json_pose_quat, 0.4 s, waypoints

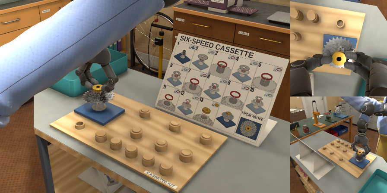R 704 -356 115, -1 0 -100, 34 94 0, 32, tips 0 -28 158, 15 26 160, -15 26 160. Base. Camera -315 -760 691, 85 19 -49, 23 -97 1
{"arm": {"position": [0.704, -0.356, 0.115], "rotation": [0.003, -0.173, -0.985, 0.001], "gripper": 0.032, "thumb": [0.000, -0.028, 0.158], "index": [0.015, 0.026, 0.160], "middle": [-0.015, 0.026, 0.160]}, "base": [0.000, 0.000, 0.000]}

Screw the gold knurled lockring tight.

{"arm": {"position": [0.704, -0.355, 0.115], "rotation": [0.002, -0.527, -0.850, 0.004], "gripper": 0.017, "thumb": [0.000, -0.025, 0.157], "index": [0.015, 0.022, 0.159], "middle": [-0.015, 0.022, 0.159]}, "base": [0.000, 0.000, 0.001]}
